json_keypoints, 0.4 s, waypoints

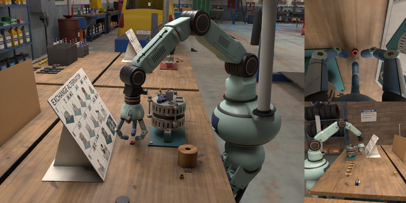R 471 382 24, 0 1 -100, 84 -55 -1, 30, tips 0 -23 132, 20 11 133, -20 12 133. Base. Camera 358 1418 536, 4 -95 -32, -100 -5 3
{"arm": {"points": [471.6, 381.0, 144.2, 450.2, 395.5, 24.3, 492.4, 368.0, 24.1], "thumb": [0.0, -23.3, 132.2], "index": [20.3, 11.5, 132.8], "middle": [-19.9, 11.6, 132.8]}, "base": [0.0, 0.0, 0.000]}

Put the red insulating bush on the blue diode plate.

{"arm": {"points": [470.3, 382.4, 120.6, 450.3, 396.5, 0.5, 492.6, 369.0, 0.8], "thumb": [0.0, -23.3, 131.8], "index": [20.4, 11.7, 132.7], "middle": [-20.1, 11.7, 133.1]}}
